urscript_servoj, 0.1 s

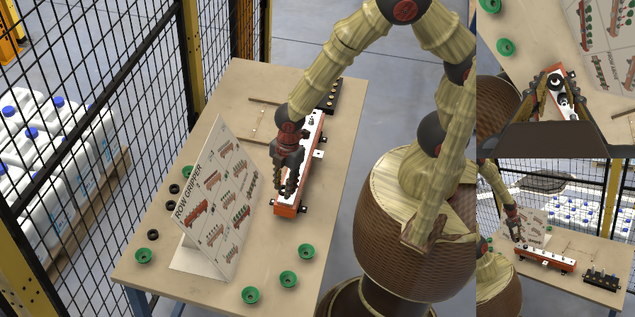R joints -29 -1 41 114 1 25 -60, 378 197 970, 1 1 -100, 100 -5 1, 33. Torso joints 303. Base. Camera -142 1054 2136, 44 -54 -72, -79 -61 -2
servoj([-0.5067, -0.0103, 0.7083, 1.9915, 0.0226, 0.4352, -1.0392])
rq_move(191)
set_torso([0.303])
set_base([0.000, 0.000, 0.0000])

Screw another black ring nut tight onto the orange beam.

servoj([-0.4128, -0.0405, 0.6936, 2.0148, -0.0097, 0.4610, -1.5237])
rq_move(211)
